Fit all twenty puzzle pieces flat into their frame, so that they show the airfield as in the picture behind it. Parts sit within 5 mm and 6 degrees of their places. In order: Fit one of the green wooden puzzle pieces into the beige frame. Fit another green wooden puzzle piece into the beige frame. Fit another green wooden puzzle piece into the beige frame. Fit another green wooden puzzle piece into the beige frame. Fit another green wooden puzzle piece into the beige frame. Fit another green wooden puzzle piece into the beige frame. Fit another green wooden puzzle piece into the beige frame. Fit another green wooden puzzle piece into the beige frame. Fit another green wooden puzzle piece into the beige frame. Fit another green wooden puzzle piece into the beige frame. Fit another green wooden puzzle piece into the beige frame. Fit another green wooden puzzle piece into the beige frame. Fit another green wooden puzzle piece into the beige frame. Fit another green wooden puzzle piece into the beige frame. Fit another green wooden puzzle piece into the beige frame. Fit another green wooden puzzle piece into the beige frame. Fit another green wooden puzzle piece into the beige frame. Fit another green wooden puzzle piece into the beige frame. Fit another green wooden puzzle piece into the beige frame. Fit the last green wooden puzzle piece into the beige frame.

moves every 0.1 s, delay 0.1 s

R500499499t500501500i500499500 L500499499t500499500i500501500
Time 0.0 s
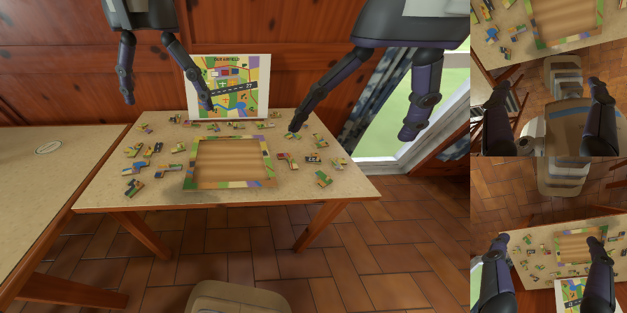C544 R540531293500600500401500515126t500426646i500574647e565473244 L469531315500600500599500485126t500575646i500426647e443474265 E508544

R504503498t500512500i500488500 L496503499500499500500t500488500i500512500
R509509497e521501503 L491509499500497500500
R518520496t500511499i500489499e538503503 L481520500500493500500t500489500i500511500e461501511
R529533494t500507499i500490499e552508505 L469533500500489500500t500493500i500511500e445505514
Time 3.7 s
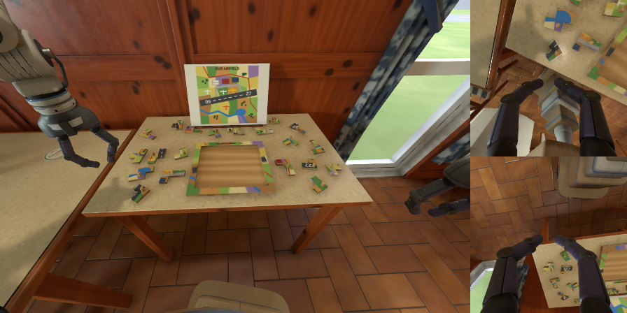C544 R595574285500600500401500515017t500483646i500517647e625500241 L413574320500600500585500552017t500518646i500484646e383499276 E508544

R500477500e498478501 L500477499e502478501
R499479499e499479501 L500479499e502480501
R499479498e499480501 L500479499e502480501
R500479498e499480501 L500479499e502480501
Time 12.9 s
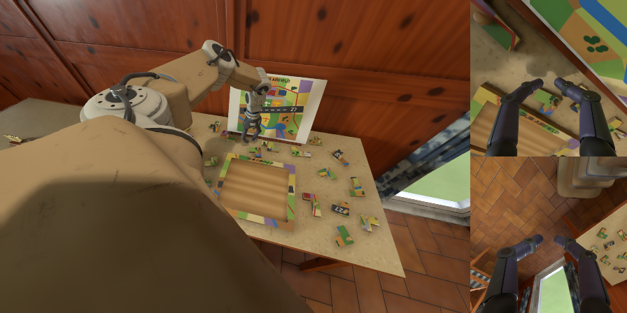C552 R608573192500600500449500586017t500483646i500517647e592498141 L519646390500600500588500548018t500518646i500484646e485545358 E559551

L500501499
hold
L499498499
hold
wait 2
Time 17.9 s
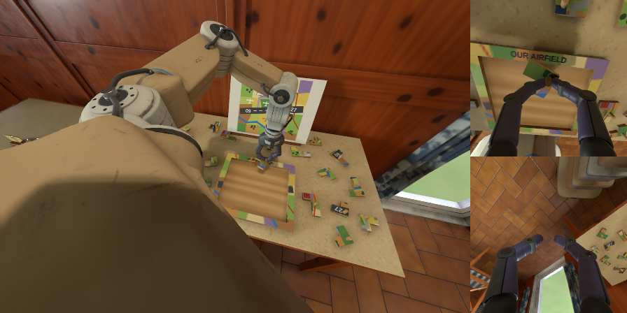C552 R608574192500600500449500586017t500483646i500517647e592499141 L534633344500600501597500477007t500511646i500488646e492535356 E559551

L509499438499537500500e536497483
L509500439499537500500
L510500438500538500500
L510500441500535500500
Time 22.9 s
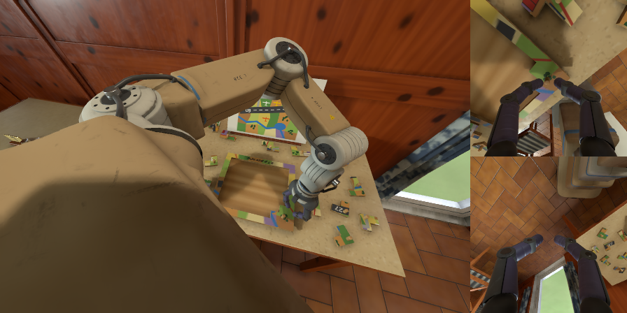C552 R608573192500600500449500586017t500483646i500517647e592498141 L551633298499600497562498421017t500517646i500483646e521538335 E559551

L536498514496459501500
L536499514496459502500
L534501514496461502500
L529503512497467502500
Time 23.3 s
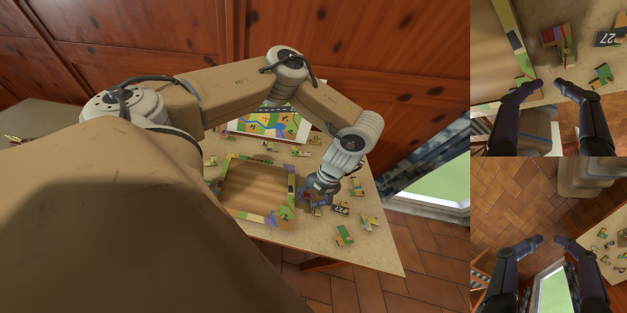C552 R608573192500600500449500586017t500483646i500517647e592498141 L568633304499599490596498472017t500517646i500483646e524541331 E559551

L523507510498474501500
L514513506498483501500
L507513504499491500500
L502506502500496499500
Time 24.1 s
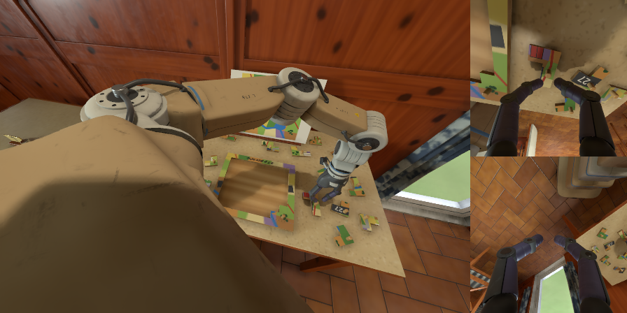C552 R608573192500600500449500586017t500483646i500517647e592498141 L577638308501599486600500508017t500517646i500483646e527547325 E559551

hold
L497499499
hold
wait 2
L498505501
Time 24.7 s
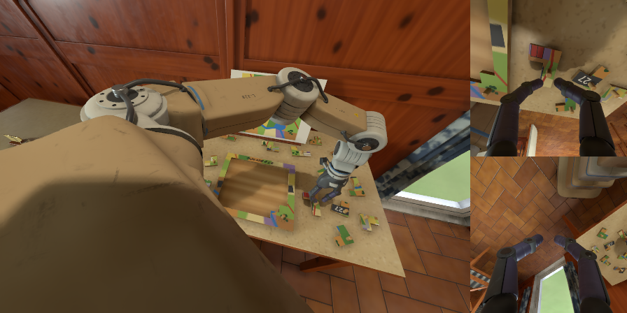C552 R608573192500600500449500586017t500483646i500517647e592498141 L577639307501599486600500508017t500517646i500483646e527547325 E559551

L499512501
L499513500
L498510499
L498507500
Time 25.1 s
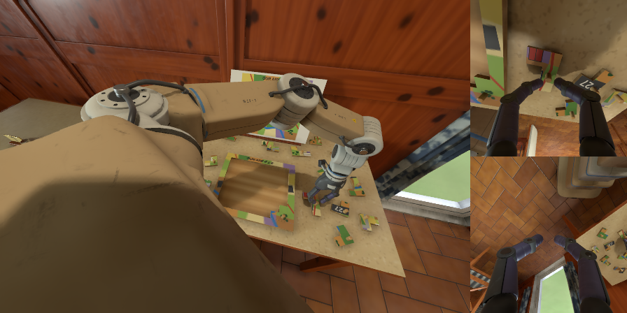C552 R608573192500600500449500586017t500483646i500517647e592498141 L577643308501599486600500508017t500517646i500483646e528550323 E559551

L498504501
L498501500
hold
hold
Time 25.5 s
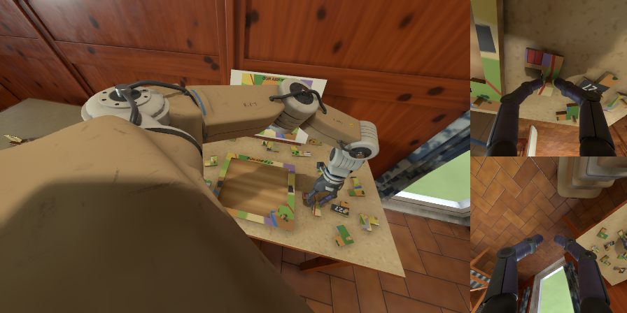C552 R608573192500600500449500586017t500483646i500517647e592498141 L577645308501599486600500508017t500517646i500483646e528551322 E559551

Lt500496500i500504500
hold
Lt500496500i500504500
Lt500496500i500505500
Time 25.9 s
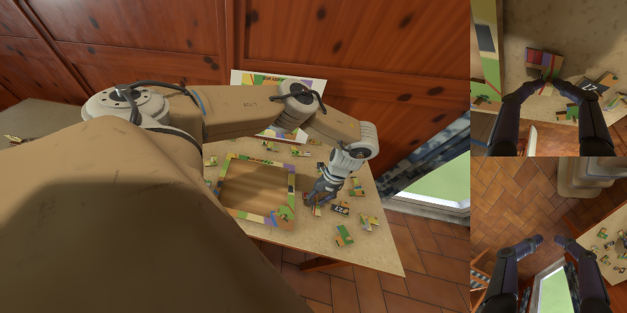C552 R608573192500600500449500586017t500483646i500517647e592498141 L577645308501599486600500508009t500513646i500487647e528551322 E559551

Lt500500501
Lt500498499i500504498
Lt500493497i500510496
Lt500489495i500514493
L498497500t500489495i500514493
L498486500t500489495i500515493
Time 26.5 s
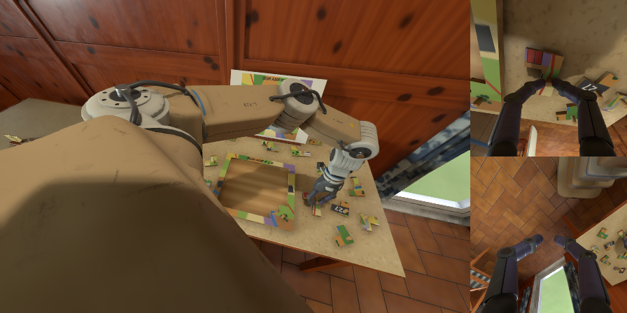C552 R608573192500600500449500586017t500483646i500517647e592498141 L577645308501599486600500508007t500512646i500489646e528551322 E559551

L497475501
L493472505500495500500
L486476511500489500500
L475482522500478500500e475490536
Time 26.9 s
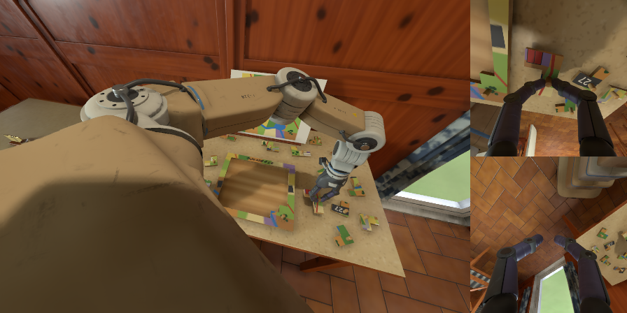C552 R608573192500600500449500586017t500483646i500517647e592498141 L576636309502599486599499513007t500512645i500489646e524545330 E559551

L466488531500469501500
L462493535499465501500
L460497537499462500500
L460498537499462500500
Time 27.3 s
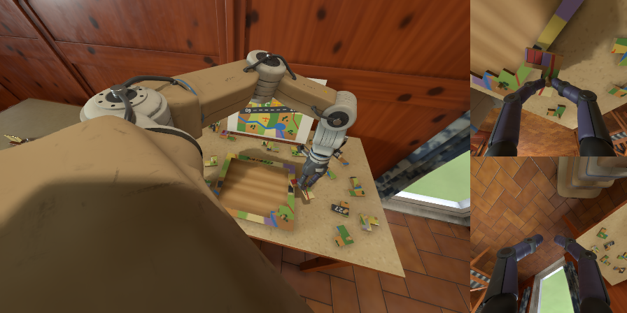C552 R608573192500600500449500586017t500483646i500517647e592498141 L562632322508599489583499556007t500512645i500489646e506545348 E559551

L460499537499462501500
L461499536500463501500
L462500536500464501500
L466502532500467500500
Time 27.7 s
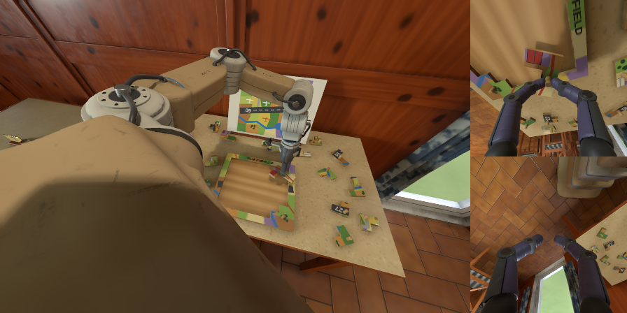C552 R608573192500600500449500586017t500483646i500517647e592498141 L543632341514599496532500595007t500512645i500489646e486546358 E559551

L471504527500471500500
L478507520500479500500
L487511511500488501500
L494514505
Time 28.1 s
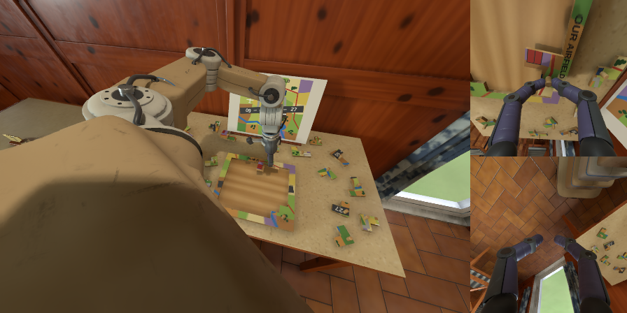C552 R608573192500600500449500586017t500483646i500517647e592498141 L535635350514599500502500600007t500512645i500489646e476548360 E559551

L498513500500499500500
L499507499
L499502499
hold
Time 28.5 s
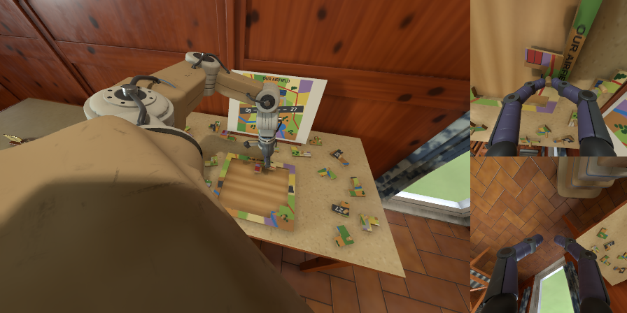C552 R608573192500600500449500586017t500483646i500517647e592498141 L534640351514599500499500600007t500512645i500489646e476550360 E559551

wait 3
L500498499
L501498498
hold
hold
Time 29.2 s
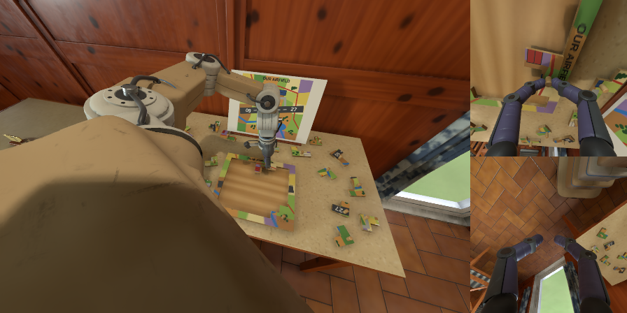C552 R608573192500600500449500586017t500483646i500517647e592498141 L534640350514599500499500600007t500512645i500489646e476550359 E559551

L499498500
hold
L499500500
L500502499501500501500
L500504499
L500506499
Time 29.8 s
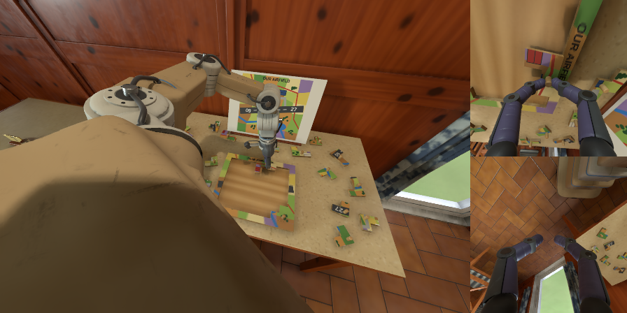C552 R608573192500600500449500586017t500483646i500517647e592498141 L534641350513599501499500600007t500512645i500489646e477551359 E559551

L499506500
L499504501
L499502501
L500501500
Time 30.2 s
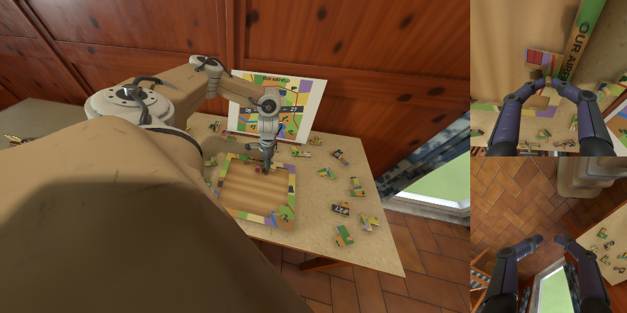C552 R608573192500600500449500586017t500483646i500517647e592498141 L534644351513599501499499600007t500512645i500489646e477552359 E559551

hold
hold
L499499500
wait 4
L499499500
hold
hold
Lt500495498i500508497
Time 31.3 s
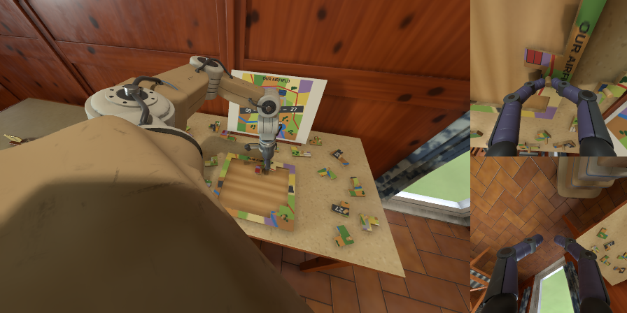C552 R608573192500600500449500586017t500483646i500517647e592498141 L534644351513599501499499600009t500513646i500487646e477552359 E559551

Lt500501500i500501500
Lt500502500i500498500
Lt500504500i500497500
hold
Lt500502500
hold
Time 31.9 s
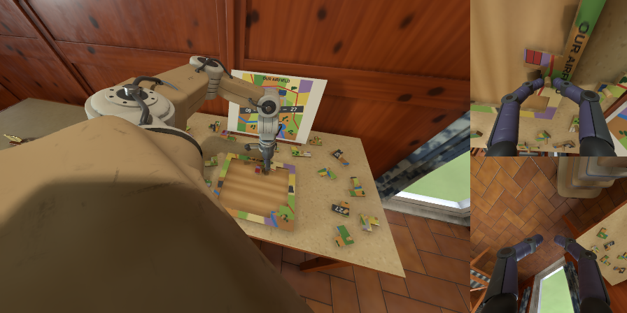C552 R608573192500600500449500586017t500483646i500517647e592498141 L534644351513599501499499600015t500516645i500485646e477552359 E559551

hold
Lt500501500i500499500
hold
L499492499
L499481499i500499500e501488502
L496475503500497501500t500501500
L491477508499492501500
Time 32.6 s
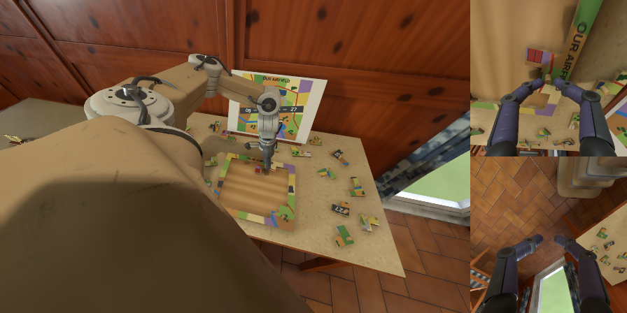C552 R608573192500600500449500586017t500483646i500517647e592498141 L534640351513599501498499600017t500517645i500484646e477548360 E559551

L482483518498483502500
L472489530496472502500
L465493539496464502500
L462496542496462503500
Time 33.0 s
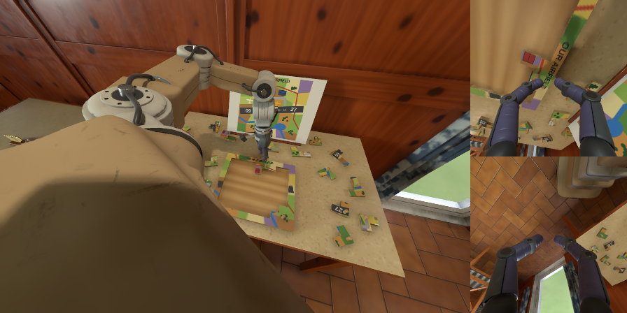C552 R608573192500600500449500586017t500483646i500517647e592498141 L523633364510599501460503591018t500518646i500483646e466545361 E559551

L461498543497460504500
L462498542497460503500
L461499543498460503500
L460499543499460504500
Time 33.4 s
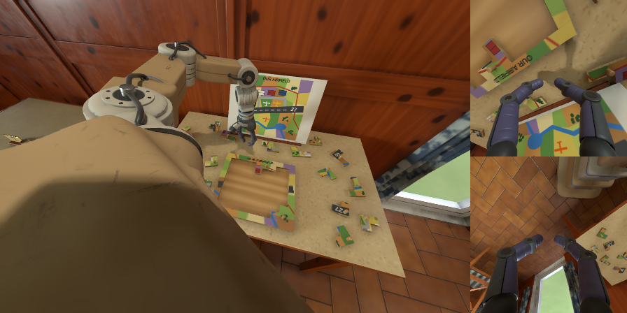C552 R608573192500600500449500586017t500483646i500517647e592498141 L508633381506600500419505558018t500518646i500483646e458545361 E559551

L464500539499463503500
L467503536500466503500
L475508528501474503500
L484513517501483502500
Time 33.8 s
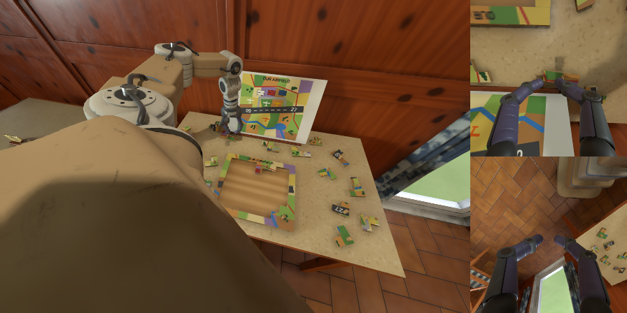C552 R608573192500600500449500586017t500483646i500517647e593498141 L492635399501600499400501504018t500518646i500483646e461546361 E559551

L491512509501491501500
L496505503
L499500500501499500500
hold
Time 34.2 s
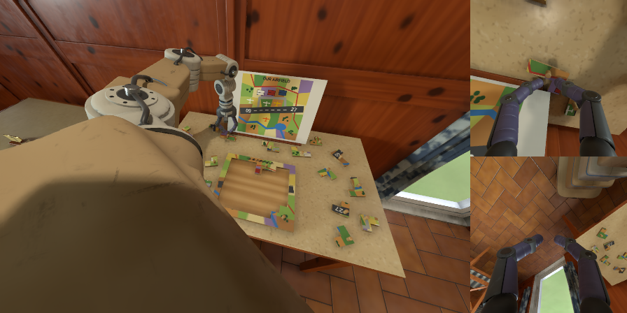C552 R608573192500600500449500586017t500483646i500517647e592498141 L490639402500600500400500496018t500518646i500483646e463548360 E559551

L500498498
L500501497
L501508497
L501512497
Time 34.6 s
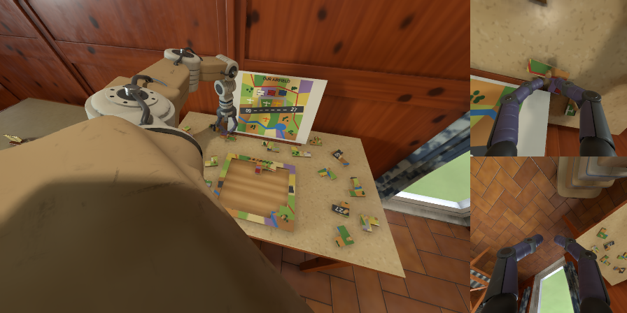C552 R608573192500600500449500586017t500483646i500517647e592498141 L490640401500600500400500495018t500518646i500483646e463549360 E559551

L501511498
L499508498
L499505498
L500502498
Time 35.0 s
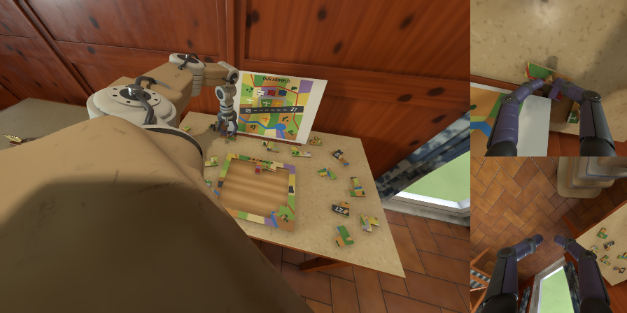C552 R608573192500600500449500586017t500483646i500517647e592498141 L490645401500600500400500495018t500518646i500483646e465552360 E559551

L500500498
hold
hold
hold
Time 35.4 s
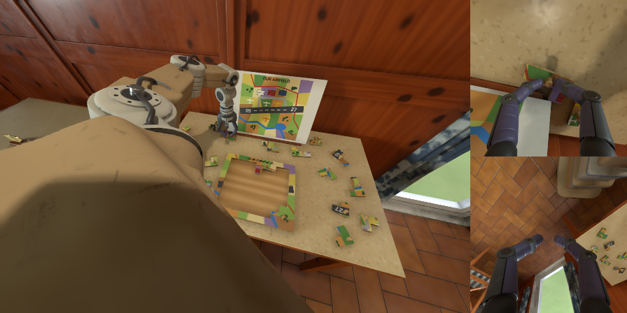C552 R608573192500600500449500586017t500483646i500517647e592498141 L490646401500600500400500495018t500518646i500483646e465552360 E559551

hold
hold
L500497498
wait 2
L500498498
hold
Lt500496500i500504500
L500498498
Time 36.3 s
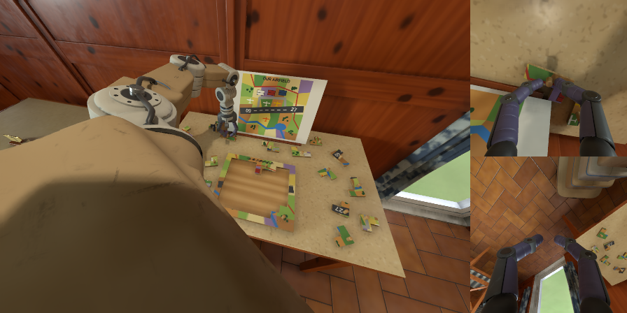C552 R608573192500600500449500586017t500483646i500517647e592498141 L490646401500600500400500495017t500517646i500484646e465552360 E559551

Li500504500
Lt500496500i500504500
Li500504500
Lt500501500i500501500
Lt500497498i500507497
Lt500492496i500513494
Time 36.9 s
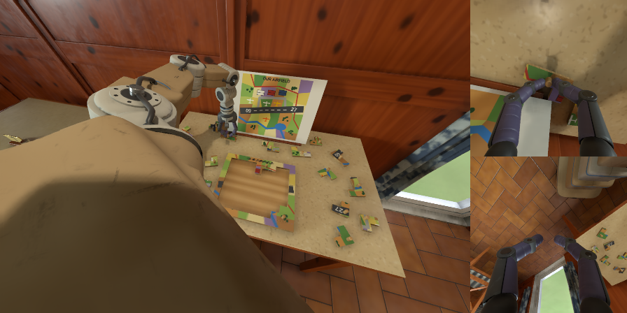C552 R608573192500600500449500586017t500483646i500517647e592498141 L490646401500600500400500495010t500514646i500488647e465552360 E559551

L499496498t500489496i500515493
L500486498t500490496
L500475498500501500500
L501472495500506500500
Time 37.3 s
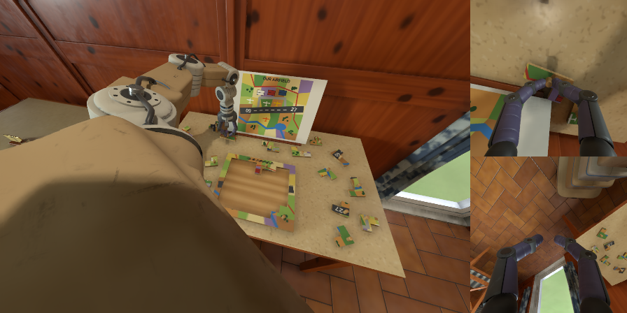C552 R608573192500600500449500586017t500483646i500517647e592498141 L491642401500600500400500496007t500512645i500489646e463549360 E559551

L503474490500514500500e492484503
L506481484500528500500
L509489478500539500500
L511493475500545501500
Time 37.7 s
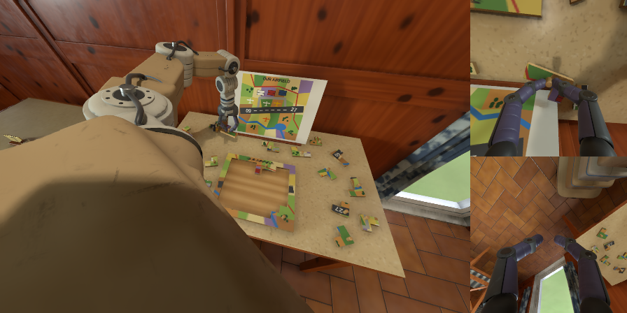C552 R608573192500600500449500586017t500483646i500517647e593498141 L493633396500600500404500527007t500512645i500489646e457544361 E559551

L512495474499548500500
L512497474499548500500
L512498473500548500500
L512498474500548500500
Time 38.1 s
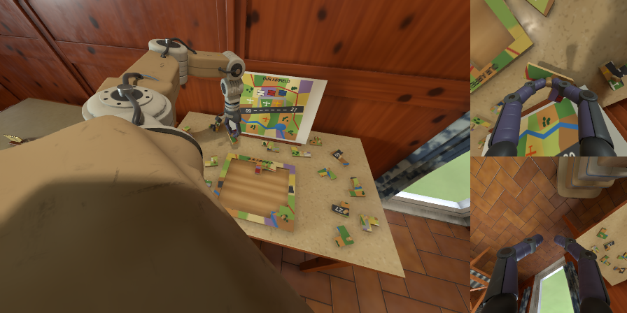C552 R608573192500600500449500586017t500483646i500517647e593498141 L498632385500600500445500584007t500512645i500489646e456543361 E559551

L512498474499548500500
L512498474499548500500
L511498474499549500500e507497501
L511499474499548500500e509498501
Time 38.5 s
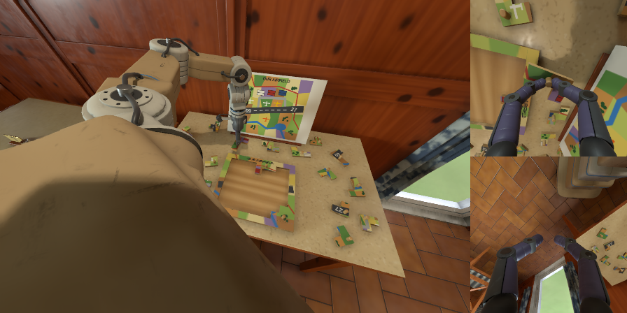C552 R608573192500600500449500586017t500483646i500517647e592498141 L504632374500600500515500599007t500512645i500489646e457542361 E559551

L512499474500548500500e510498501
L512499474500549500500
L512499475499547500500
L510501477499542500500
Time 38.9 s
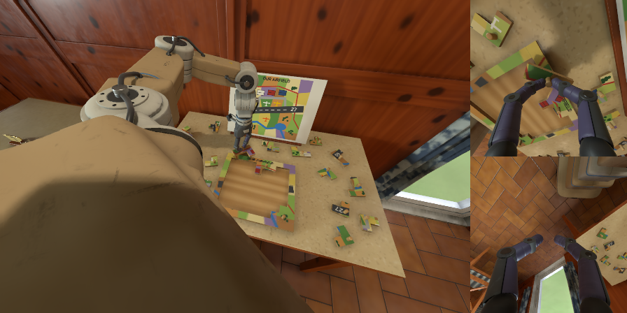C552 R608573192500600500449500586017t500483646i500517647e592498141 L509632363500600500578500563007t500512645i500489646e462542361 E559551

L508503480500537500500
L506507486500526500500
L503511491499516500500
L501514495
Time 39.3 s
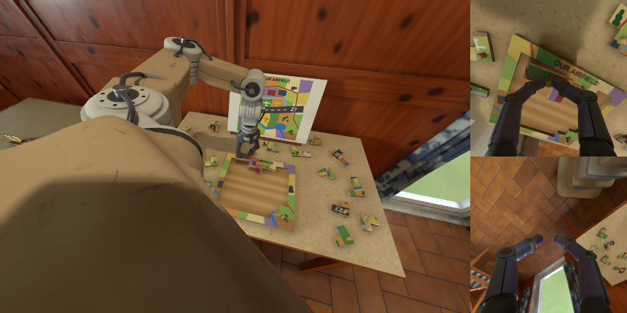C552 R608573192500600500449500586017t500483646i500517647e592498141 L512635356499600500598501520007t500512645i500489646e466544361 E559551

L500513498500502499500
L499507500
L499502500
hold
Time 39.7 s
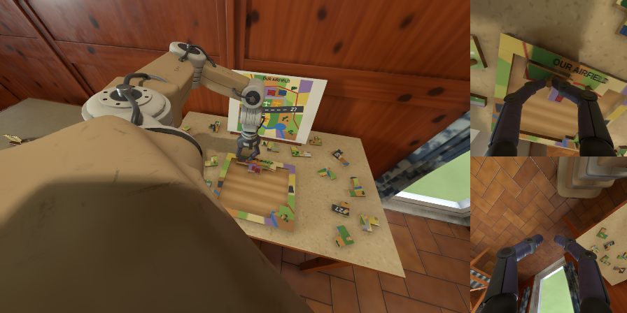C552 R608573192500600500449500586017t500483646i500517647e592498141 L513640356500600500599500516007t500512645i500489646e466545361 E559551

L500498499
hold
L499500499500499499500
L499503500499498499500
L499505500499498499500
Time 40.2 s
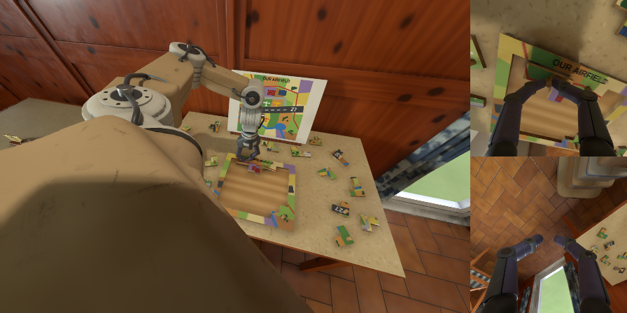C552 R608573192500600500449500586017t500483646i500517647e592498141 L513641356501600499598500517007t500512645i500489646e466546361 E559551

L499506499
L500505500
L501503501
L501502500
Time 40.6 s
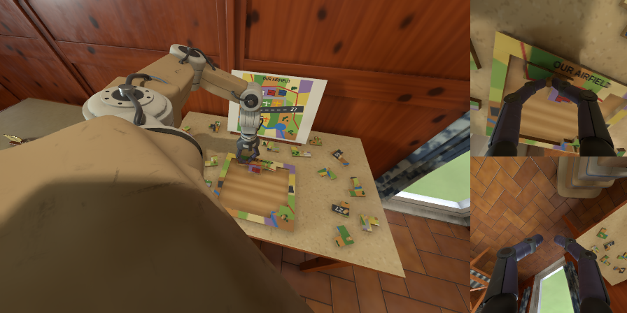C552 R608573192500600500449500586017t500483646i500517647e592498141 L513644356501600499598499518007t500512645i500489646e466547361 E559551

L500501499
hold
L499499499
hold
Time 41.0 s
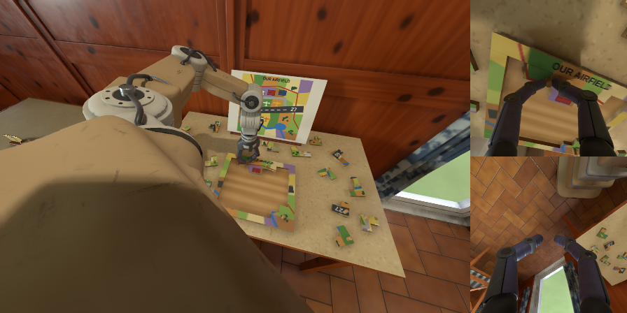C552 R608573192500600500449500586017t500483646i500517647e592498141 L513644356501600499598499518007t500512645i500489646e466547361 E559551

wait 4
L499499500
hold
hold
hold
Lt500495498i500507497
Lt500499500i500501500
Lt500502500i500498500
Lt500503500i500497500
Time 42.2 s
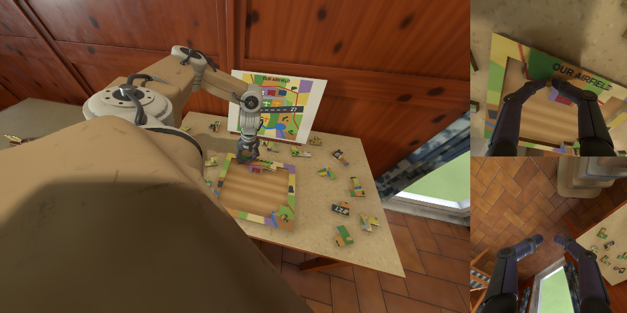C552 R608573192500600500449500586017t500483646i500517647e592498141 L513644356501600499598499518010t500514646i500487646e466547361 E559551

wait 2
Lt500501500i500498500
Lt500501500
Lt500501500i500498500
hold
L499492499t500501501
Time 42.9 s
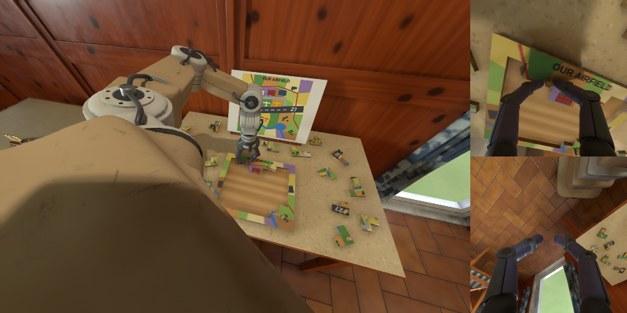C552 R608573192500600500449500586017t500483646i500517647e592498141 L513644356501600499598499518016t500517645i500484646e466547361 E559551

L499480499
L496475499500499500500
L489477500500498500500
L477483500500497501500
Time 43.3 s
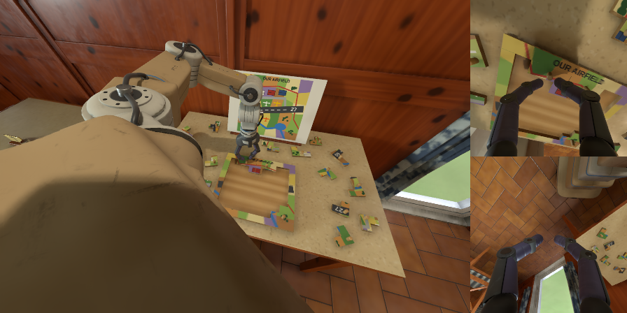C552 R608573192500600500449500586017t500483646i500517647e592498141 L509635356501600499598499520017t500517646i500484646e462544361 E559551

L462489501500494501500
L452494502500492501500
L447497503500492501500
L451500502500492500500
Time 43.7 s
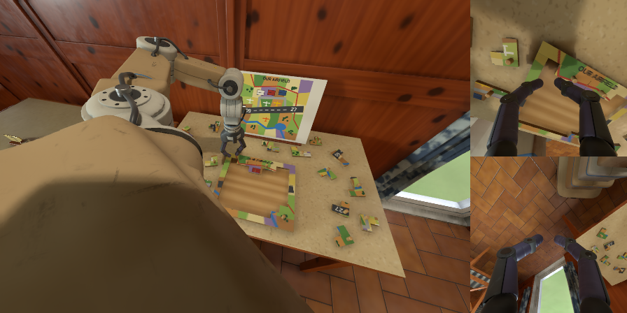C552 R608573192500600500449500586017t500483646i500517647e592498141 L492633358500600500596500530017t500517646i500484646e444541358 E559551

L455503501500493500500
L465507501500495501500
L477513501500496501500
L488513500
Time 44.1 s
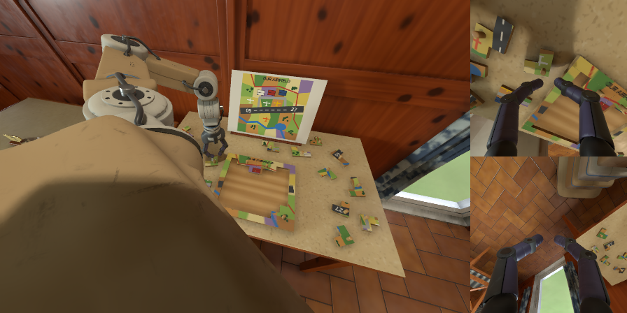C552 R608573192500600500449500586017t500483646i500517647e593498141 L477637359500600500593500538017t500517646i500483646e432539353 E559551

L495506499
L498500499501500500500
L499498499
hold
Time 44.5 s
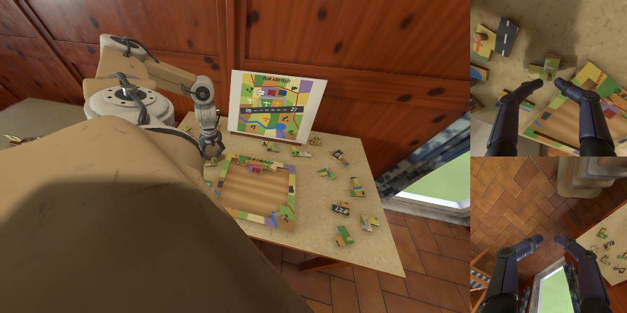C552 R608573192500600500449500586017t500483646i500517647e593498141 L475639359500600500592500538017t500517646i500483646e431539353 E559551

hold
hold
L501498498
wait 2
L500499499
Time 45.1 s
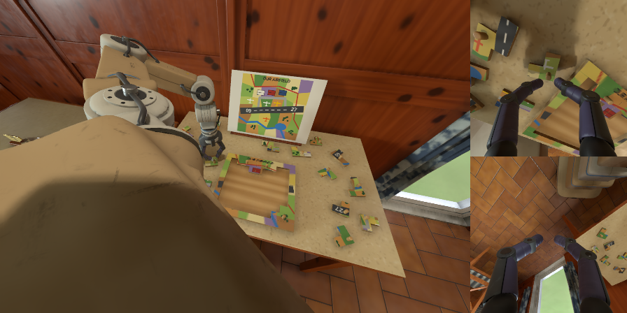C552 R608573192500600500449500586017t500483646i500517647e593498141 L476639358500600500592500538017t500517646i500483646e431539353 E559551

hold
L500500499
L500505498
L499511498
L499513498
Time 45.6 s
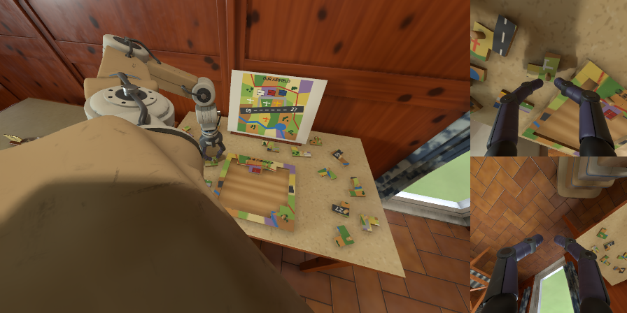C552 R608573192500600500449500586017t500483646i500517647e593498141 L476642358500600500592500538017t500517646i500483646e433540354 E559551

L499511499
L499507499
L500503499
L500501499
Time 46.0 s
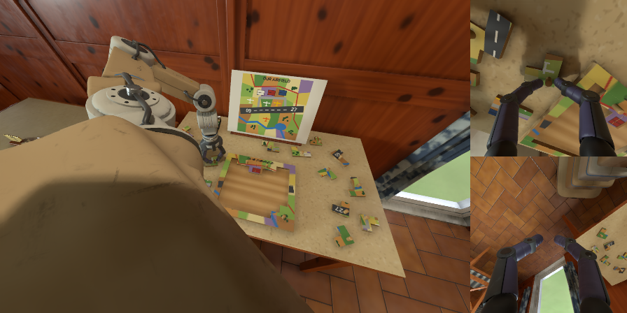C552 R608573192500600500449500586017t500483646i500517647e593498141 L476646358500600500592500538017t500517646i500483646e434541355 E559551

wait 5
L499498499
hold
hold
Lt500494500i500504501
hold
